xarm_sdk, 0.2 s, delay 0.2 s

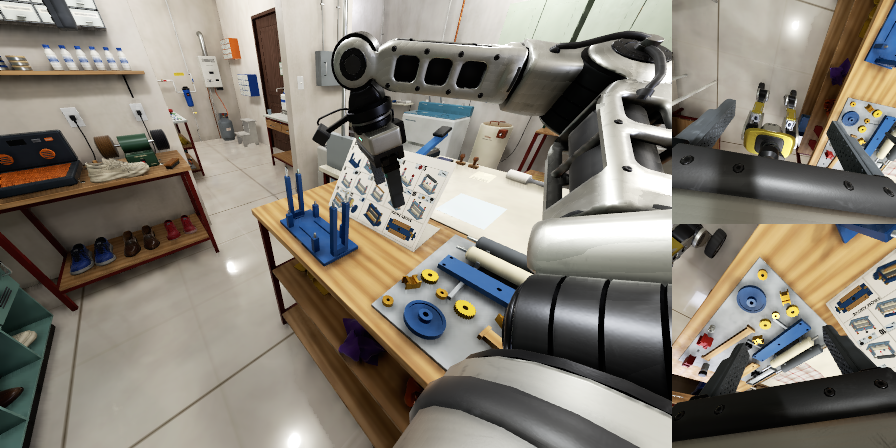R 345 -385 310, -18 -29 -94, 86 -51 0, 89. L 403 16 531, 0 0 -100, 0 -100 0, 110. Base. Head -40 34. Camera 108 -56 494, 63 -53 -56, -64 -77 0
right.set_servo_cartesian([345.1, -384.5, 309.5, -179.9, 19.8, 59.2])
right.set_gripper_position(687)
left.set_servo_cartesian([403.5, 16.0, 531.3, 179.9, -0.1, 0.0])
left.set_gripper_position(850)
base.move(0.0, 0.0, 0.0)
head.move(-40.0, 34.4)

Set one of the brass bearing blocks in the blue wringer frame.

right.set_servo_cartesian([330.4, -413.9, 238.2, -179.9, 19.9, 59.6])
right.set_gripper_position(378)
left.set_servo_cartesian([403.4, 15.5, 531.3, 179.9, -0.1, 0.0])
base.move(-0.1, 0.0, 0.0)
